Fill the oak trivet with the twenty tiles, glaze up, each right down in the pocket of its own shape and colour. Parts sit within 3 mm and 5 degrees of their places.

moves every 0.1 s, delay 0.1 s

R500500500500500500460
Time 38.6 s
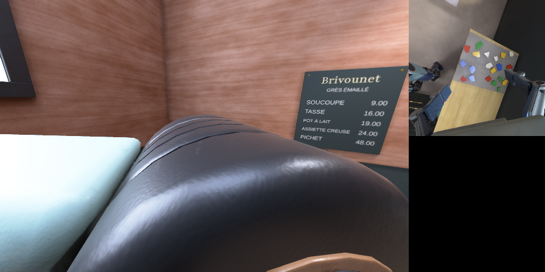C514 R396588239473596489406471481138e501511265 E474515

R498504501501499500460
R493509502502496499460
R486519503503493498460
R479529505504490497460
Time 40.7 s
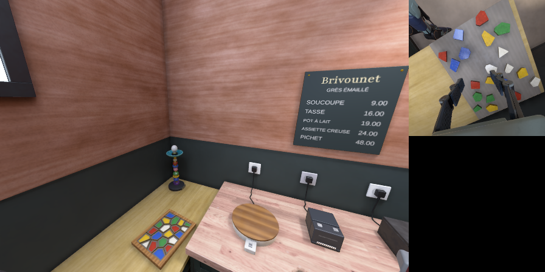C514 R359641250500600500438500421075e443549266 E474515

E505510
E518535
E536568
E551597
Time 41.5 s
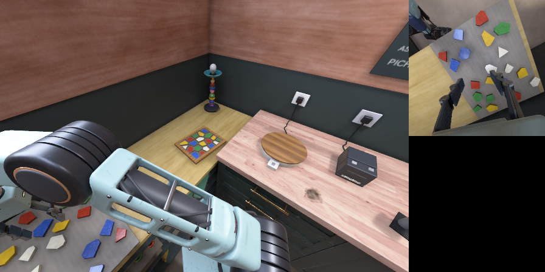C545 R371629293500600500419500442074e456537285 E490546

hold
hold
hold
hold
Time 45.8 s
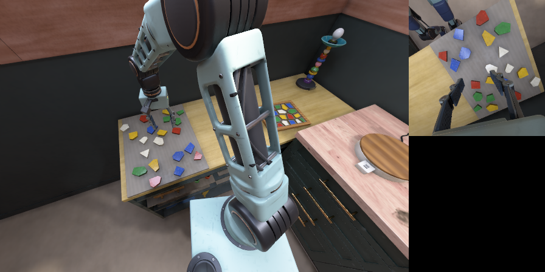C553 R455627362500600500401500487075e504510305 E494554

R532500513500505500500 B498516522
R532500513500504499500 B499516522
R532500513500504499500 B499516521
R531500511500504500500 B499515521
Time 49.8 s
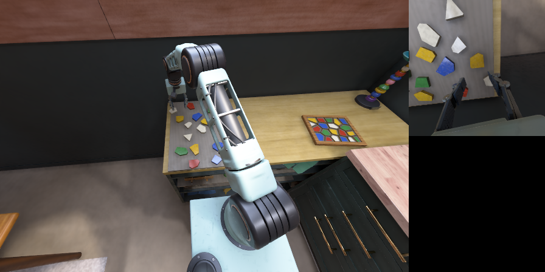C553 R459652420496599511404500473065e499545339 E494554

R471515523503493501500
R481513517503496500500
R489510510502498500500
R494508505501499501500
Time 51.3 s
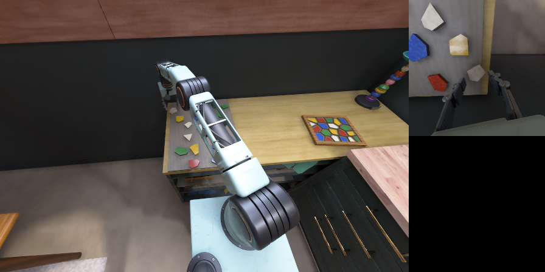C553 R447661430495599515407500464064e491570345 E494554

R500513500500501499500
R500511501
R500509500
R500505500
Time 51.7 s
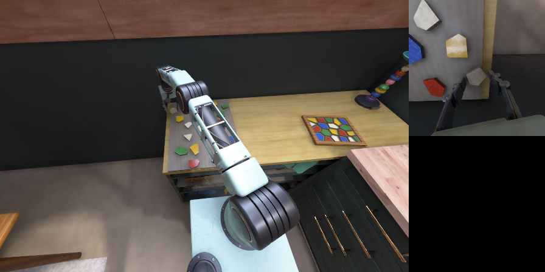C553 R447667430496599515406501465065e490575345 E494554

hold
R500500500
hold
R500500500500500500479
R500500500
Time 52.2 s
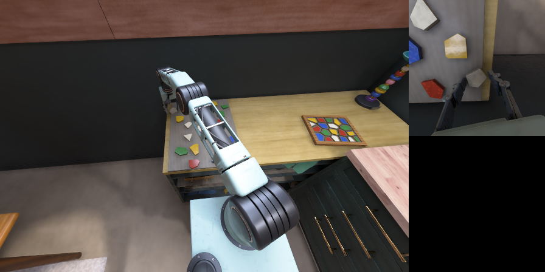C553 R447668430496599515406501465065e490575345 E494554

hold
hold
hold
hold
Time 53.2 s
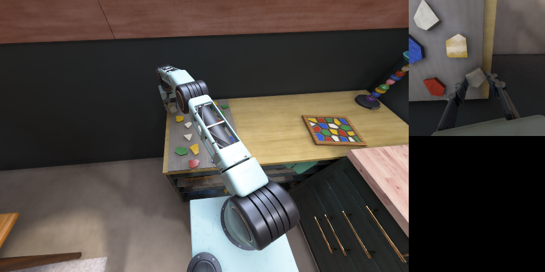C553 R447665430496599515406501465052e491573345 E494554

R529482491500496500500
R541487486500495500500
R551492483499494500500
R557496482499494500500
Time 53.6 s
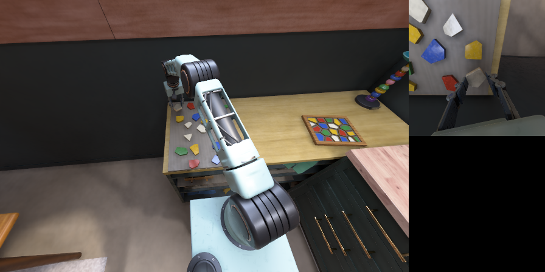C553 R459657426495599516408501460052e498554343 E494554

R559499481499493499500
R559500481498493499500
R559500481498493499500
R559500482499493500500
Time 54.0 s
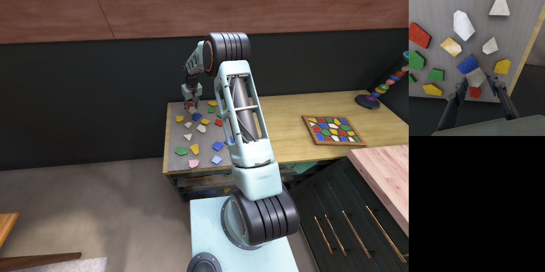C553 R484656418493599514413501451052e514538340 E494554

R559500481499493500500
R559500482499494499500
R560500482499493499500
R559500482499493500500
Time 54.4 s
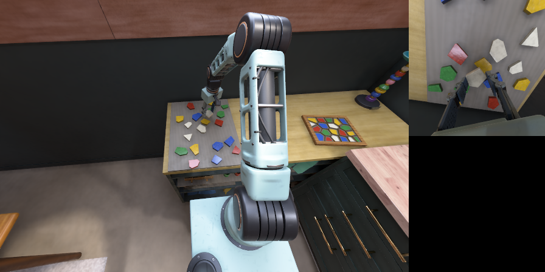C553 R510656410492599512418501442052e531530336 E494554

R560500482500493500500
R559500482500494499500
R559500482499493499500
R558500482499493500500
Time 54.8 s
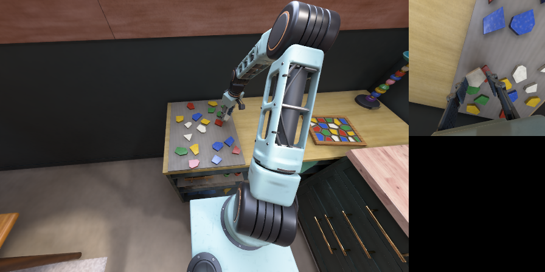C553 R536656402491599511425501434052e547526331 E494554

R553500484500494500500
R546499486500495500500
R534499490499496499500
R524500493499498499500
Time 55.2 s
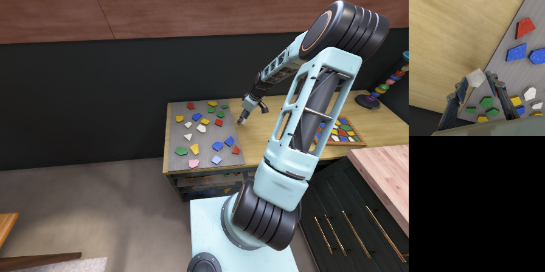C553 R559656395490599510432500427052e561526325 E494554

R514500496500499500500
R507500498500499500500
R502500499
hold
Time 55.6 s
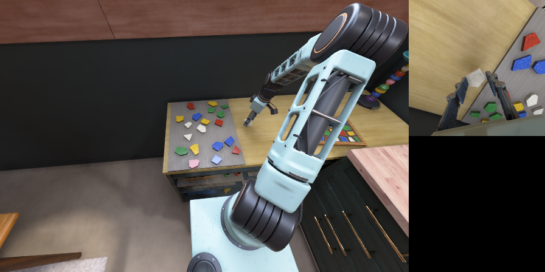C553 R566656393490599509434500425052e565526323 E494554

hold
B500499500
B500495500
B500489500
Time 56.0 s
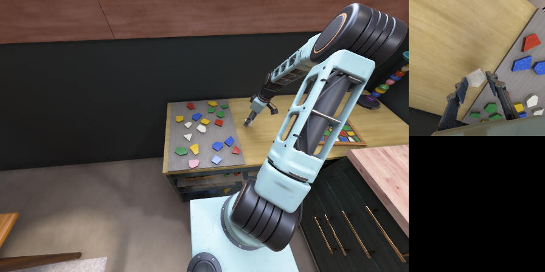C553 R566656393490599509434500425052e565526323 E494554

B501483500
B501478500
B501473499
B501469499
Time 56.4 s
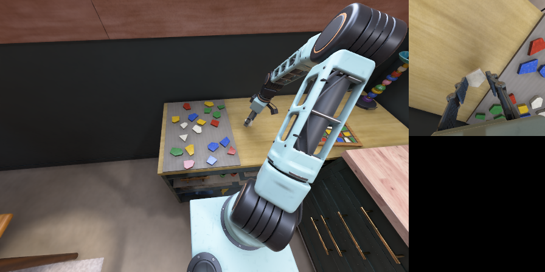C553 R566656393490599509434500425052e564526323 E494554

B501467500
B501466500
B501464499
B501465499
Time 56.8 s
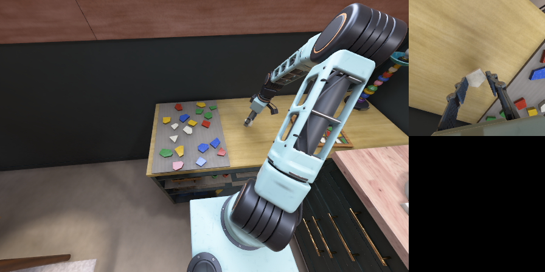C553 R566656393490599509434500425052e563526323 E494554

B501465500
B501467500
B501471500
B500475499
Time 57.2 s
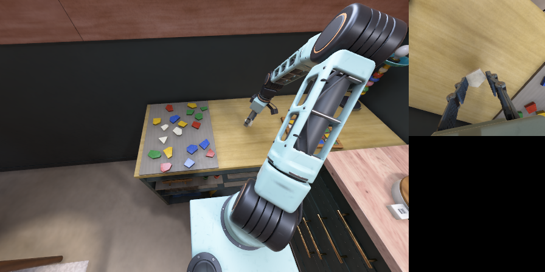C553 R566656393490599509434500425052e563526323 E494554

B500479499
R500500500501500500500 B501484500
B501490500
B500495500
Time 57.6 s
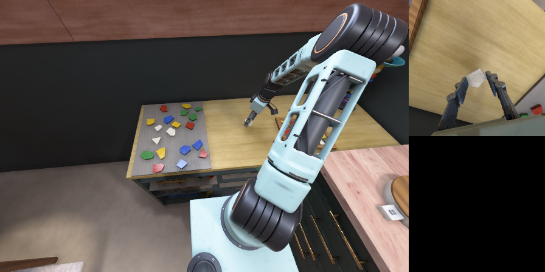C553 R566656393490599509434500425052e565526323 E494554

hold
hold
hold
hold
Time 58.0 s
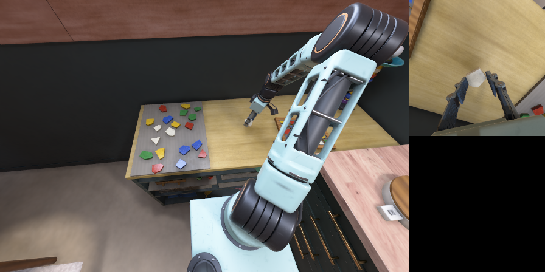C553 R566656393490599509434500425052e566526323 E494554

hold
R508500498500499500500
R517499495500498500500
R530499491500497500500
R541499487500495500500
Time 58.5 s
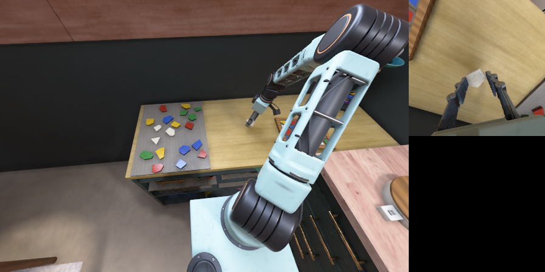C553 R570656392490599509435501424052e567526322 E494554

R551500484500494501500
R558500482500494500500
R559499481500493500500
R559500481500493500500
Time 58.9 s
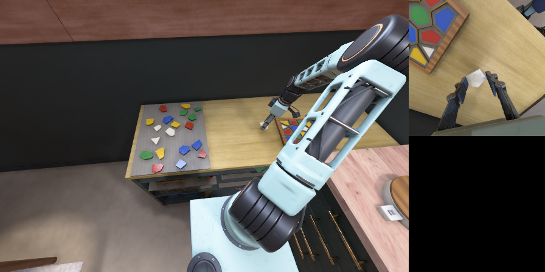C553 R591656385489599508441500419052e579529316 E494554

R561500481500493500500
R559500482500493500500
R560500482500493499500
R560500482500493499500
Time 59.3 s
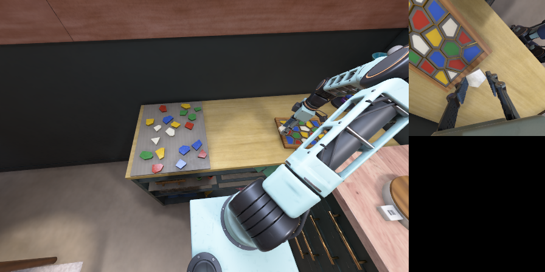C553 R617656377487599507451499413052e591536309 E494554

R553501483500494499500
R545502486501495499500
R535504489500496499500
R525506493500498500500
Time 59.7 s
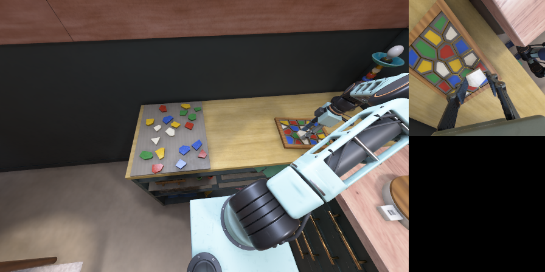C553 R640656370487599506459500409052e601545305 E494554

R514508496500499500500
R507508498
R502507499
R501505501500500499500
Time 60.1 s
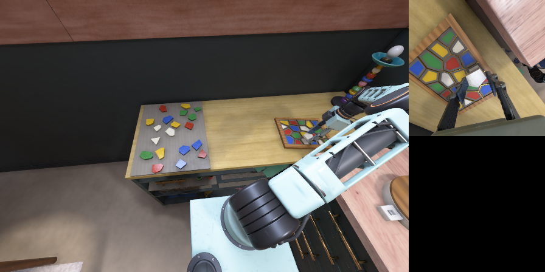C553 R647660367486599505461499408052e604552305 E494554

hold
hold
hold
hold
hold
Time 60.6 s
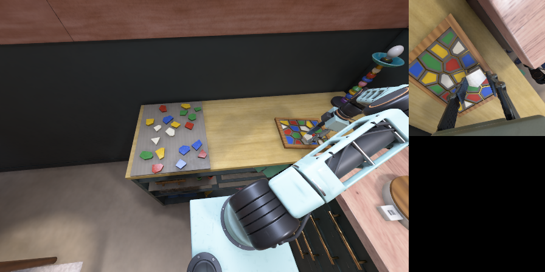C553 R648661367487599505461500408052e604552305 E494554

hold
R500506500500500501500
R500512499
R500514499
R500510500
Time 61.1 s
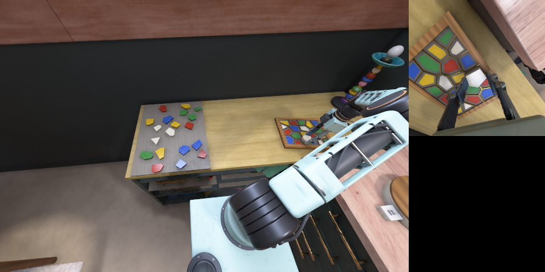C553 R648665367486599505461499408052e605554305 E494554

R500506500
R500505500
hold
hold
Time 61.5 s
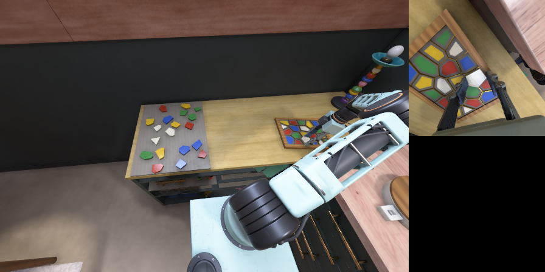C553 R648667367486599505461499408052e605556306 E494554

R500500500500499500510
R500500500500499500506
hold
hold
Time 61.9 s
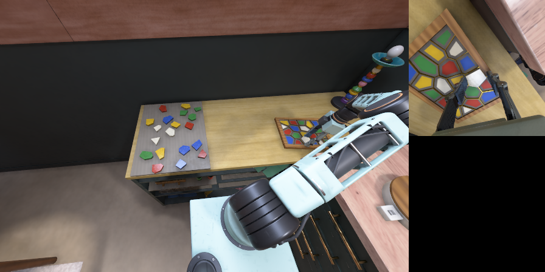C553 R648667367486599505462499407058e605556306 E494554

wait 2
R500494500
R498487501
R492483501500501500500
R483484502
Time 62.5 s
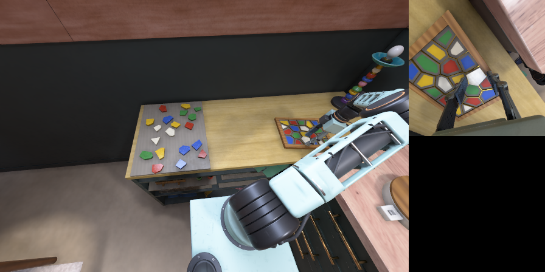C553 R648665367486599505462499407058e605555306 E494554

R470487504499502500500
R458491505499503500500
R447495506499503499500
R441497506499504499500
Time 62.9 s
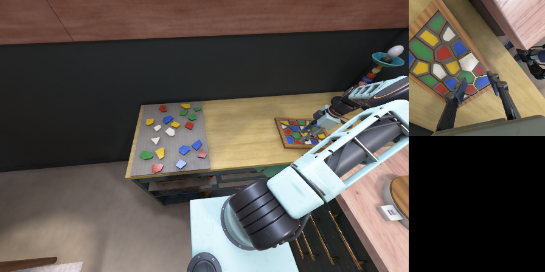C553 R635659369487599505459499409058e599543305 E494554

R438499507499504500500
R438499507499504500500
R438500507499504499500
R438500507499504499500
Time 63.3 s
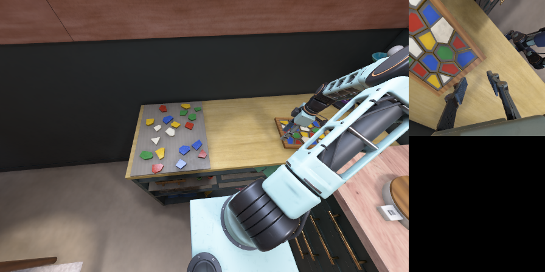C553 R609658372489599505454499411058e588531308 E494554

R438500507498504500500
R438500507498504500500
R438500507499503500500
R439500507499503500500
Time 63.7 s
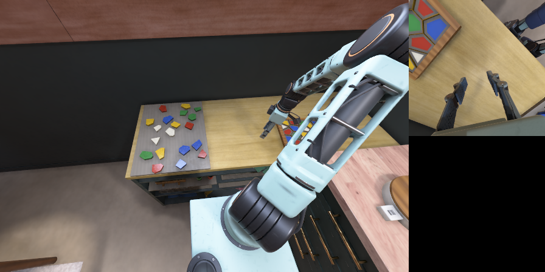C553 R582658375491600504448498414058e574524314 E494554

R440500507499504500500
R438500508499504499500
R437500507499504499500
R438500507499504499500
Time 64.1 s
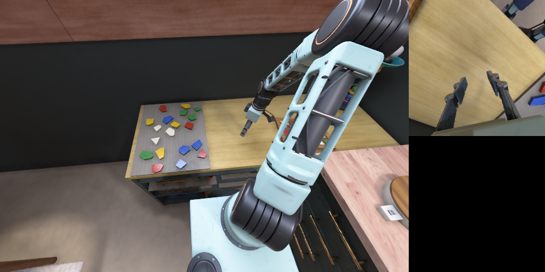C553 R555658378492600503444498418058e559520320 E494554

R439500507500504500500
R439499507500504500500
R438500507499504499500
R438500508499504499500
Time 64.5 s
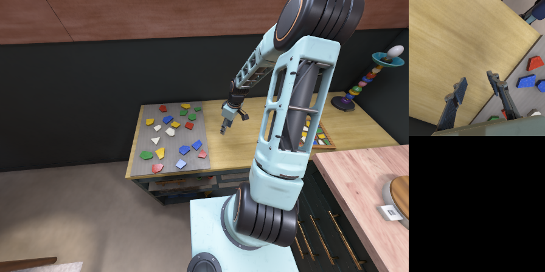C553 R528658381494600503438499421058e542519325 E494554

R438500507500504499500
R440500506500503500500
R438500507499503500500
R439500508499504499500
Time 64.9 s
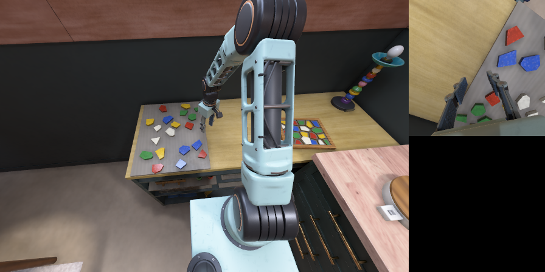C553 R501658385496600502434499425058e525522329 E494554

R438500507500504499500
R438500506500504499500
R439499507500504500500
R438500508500504500500
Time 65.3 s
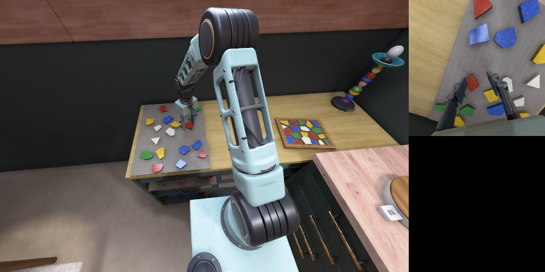C553 R474658388498600501429500429058e508528331 E494554

R438500507500504500500
R440500507500504499500
R445500507500503499500
R453502506500503500500
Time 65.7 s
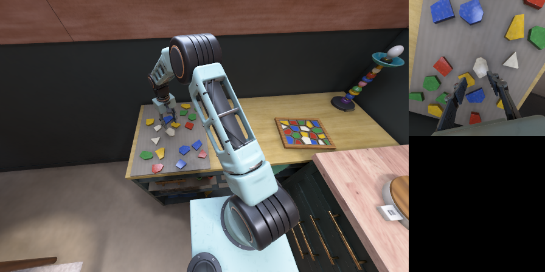C553 R447658391500600501425500434058e492539332 E494554

R465502505
R475503503501501500500
R485504502501501500500
R492505501
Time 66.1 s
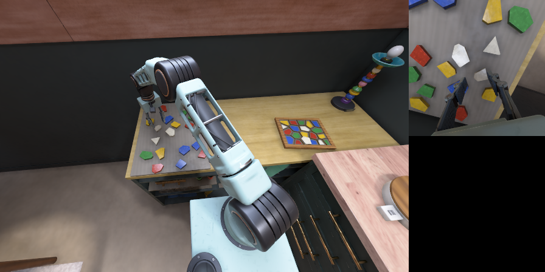C553 R431659393501600501423501436058e483551333 E494554

R498505501
R500503501
hold
hold
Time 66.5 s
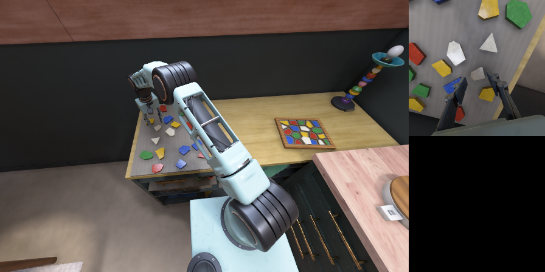C553 R429661393501600501423501437058e481553333 E494554

R500500500
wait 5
R500505500499500500500
R500509500
R499513501
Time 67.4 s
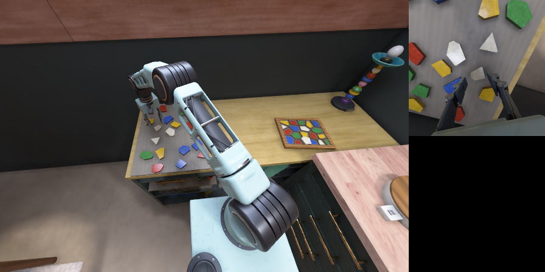C553 R428661393501600501423501437058e481554334 E494554

R499513501
R500512500
R500509500
R500505500
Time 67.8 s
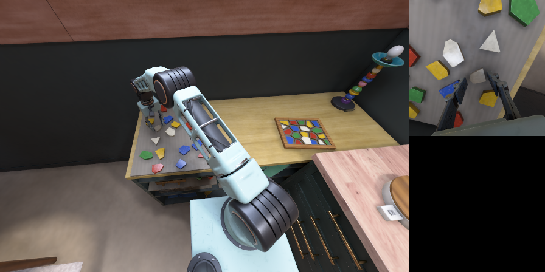C553 R428667393501600500423501437058e481557334 E494554

hold
hold
hold
R500500500500501500478
hold
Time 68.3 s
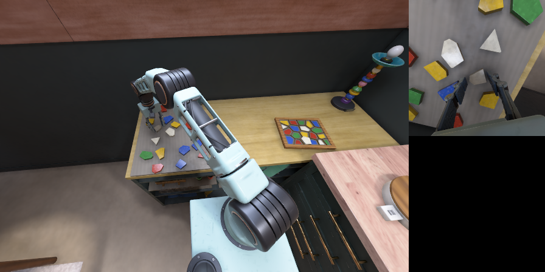C553 R428668393501600500423501437058e480558335 E494554

R500500500500500500500
hold
hold
hold
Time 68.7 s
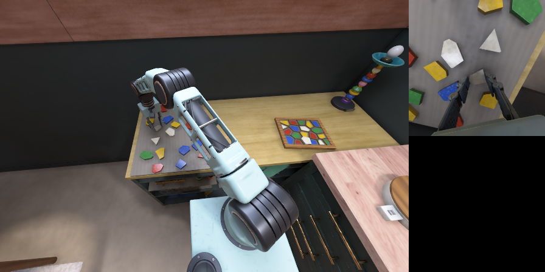C553 R428668393501600501422501437044e480558335 E494554

hold
R500500500500500500490
hold
hold
hold
